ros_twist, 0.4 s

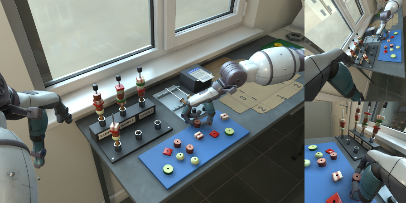R 607 -148 817, -16 30 -94, 88 47 0, 12, tips 24 34 134, 26 78 136, 9 54 92. L 693 384 1117, 0 0 -100, -54 84 0, 119, tips 22 14 152, 30 -130 154, 6 -130 154. Base. Camera 207 548 1576, 53 -57 -62, -75 -66 -3

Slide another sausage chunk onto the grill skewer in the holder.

right_twist: {linear: {x: 0.018, y: 0.031, z: 0.087}, angular: {x: 0.00, y: 0.00, z: 0.00}}
right_gripper: {position: 0.000}
right_thumb: {thumb_x: 0.000, thumb_y: 0.003, thumb_z: -0.005}
right_index: {index_x: 0.000, index_y: -0.004, index_z: -0.006}
right_middle: {middle_x: 0.000, middle_y: -0.003, middle_z: -0.010}
left_twist: {linear: {x: 0.000, y: 0.000, z: 0.000}, angular: {x: 0.00, y: 0.00, z: 0.00}}
left_gripper: {position: 0.119}
left_thumb: {thumb_x: 0.000, thumb_y: 0.000, thumb_z: 0.000}
left_index: {index_x: 0.000, index_y: 0.000, index_z: 0.000}
left_middle: {middle_x: 0.000, middle_y: 0.000, middle_z: 0.000}
cmd_vel: {linear: {x: 0.000, y: 0.000}, angular: {z: 0.000}}
